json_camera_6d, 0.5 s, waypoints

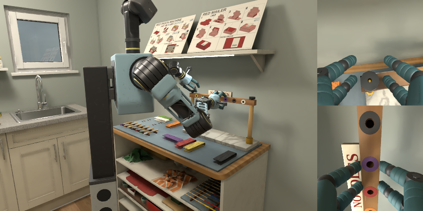R 378 -38 1255, 70 -17 69, 3 98 21, 21, tips 19 -18 131, 19 19 131, -19 19 131, -19 -18 130. L 240 -119 1433, 65 53 54, 55 16 -82, 41, tips 19 29 131, 19 -29 131, -19 -29 131, -19 29 131. Base. Camera 1368, -2 -98 -20
{"right": {"position": [0.378, -0.038, 1.255], "rotation": [0.710, 0.124, -0.693, 0.030, 0.978, 0.206], "gripper": 0.021, "thumb": [0.019, -0.018, 0.131], "index": [0.019, 0.019, 0.131], "middle": [-0.019, 0.019, 0.131], "ring": [-0.019, -0.018, 0.130]}, "left": {"position": [0.240, -0.119, 1.433], "rotation": [0.526, -0.830, 0.185, 0.546, 0.163, -0.821], "gripper": 0.041, "thumb": [0.019, 0.029, 0.131], "index": [0.019, -0.029, 0.131], "middle": [-0.019, -0.029, 0.131], "ring": [-0.019, 0.029, 0.131]}, "base": [0.000, 0.000, 0.000]}

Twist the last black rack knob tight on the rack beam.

{"right": {"position": [0.379, -0.034, 1.256], "rotation": [0.712, 0.121, -0.692, 0.029, 0.979, 0.201], "gripper": 0.006, "thumb": [0.019, 0.012, 0.116], "index": [0.020, -0.026, 0.098], "middle": [-0.018, -0.025, 0.100], "ring": [-0.018, 0.028, 0.092]}, "left": {"position": [0.240, -0.118, 1.435], "rotation": [0.526, -0.830, 0.184, 0.535, 0.155, -0.831], "gripper": 0.010, "thumb": [0.019, 0.017, 0.129], "index": [0.019, -0.014, 0.128], "middle": [-0.019, -0.014, 0.128], "ring": [-0.019, 0.014, 0.128]}, "base": [0.000, 0.000, 0.000]}
